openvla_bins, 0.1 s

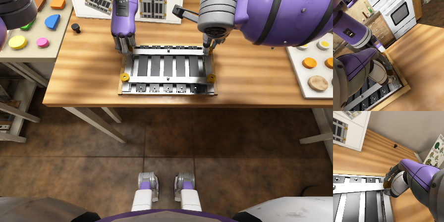R 136 -206 491, 0 35 94, 53 -79 30, 21, tips 11 28 124, 25 61 125, 4 67 127, -10 43 56. L -127 -208 492, 0 36 93, 11 -93 36, 21, tips 21 -29 124, 25 -64 125, 5 -65 125, -10 -43 56. Base. Head 0 69. Camera 433, 0 -36 -93

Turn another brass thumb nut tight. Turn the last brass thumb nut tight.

128 128 128 128 128 128 77 129 125 128 129 132 128 128 131 128 128 128 129 128 128 128 128 128 128 78 127 132 128 128 124 128 128 125 128 128 128 129 128 128 128 128 128
